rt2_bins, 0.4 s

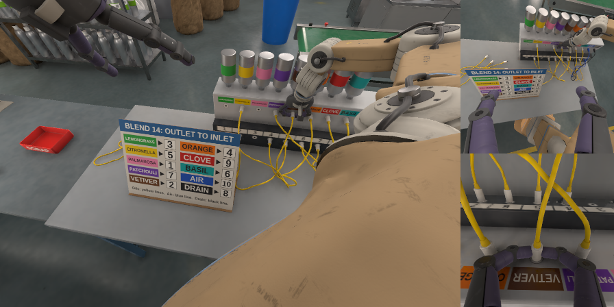R 311 -661 175, 20 -28 -94, 82 57 0, 9, tips 0 -14 128, 0 12 129. L 366 -166 554, 11 -57 -82, -83 -51 25, 126, tips 0 75 146, 0 -74 147. Base. Head -45 52. Camera 67 -57 700, 43 -43 -79, -71 -71 0

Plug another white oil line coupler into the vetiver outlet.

0 128 128 128 128 128 128 236 128 113 137 128 151 144 128 128 128 128 128 128 0 128 128 128 128 128 128 128 128 128 128 128
